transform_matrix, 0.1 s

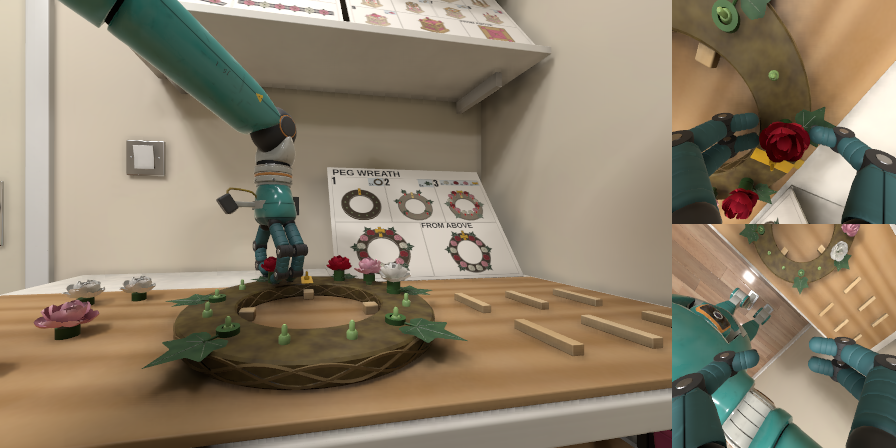R 300 -143 1169, -1 1 -100, 70 -71 -1, 49, tips 0 -33 130, 12 32 131, -12 32 131. L 594 17 893, 0 0 -100, 89 46 -1, 49, tips 0 34 130, 12 -33 131, -12 -32 131. Base. Head -9 0. Camera 184 -15 980, 99 -16 0, -16 -99 0
right matrix: 0.710 0.705 -0.010 0.300 0.705 -0.710 0.006 -0.143 -0.003 -0.011 -1.000 1.169; gripper: 0.049; thumb: 0.000 -0.033 0.130; index: 0.012 0.032 0.131; middle: -0.012 0.032 0.131
left matrix: -0.459 0.888 -0.005 0.594 0.889 0.459 -0.005 0.017 -0.002 -0.007 -1.000 0.893; gripper: 0.049; thumb: 0.000 0.034 0.130; index: 0.012 -0.033 0.131; middle: -0.012 -0.032 0.131
base: 0.000 0.000 0.000
head: -0.164 -0.001

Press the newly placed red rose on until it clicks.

right thumb: 0.000 -0.034 0.130; middle: -0.012 0.033 0.132
left matrix: -0.459 0.889 -0.005 0.594 0.889 0.459 -0.005 0.017 -0.002 -0.007 -1.000 0.900; gripper: 0.050
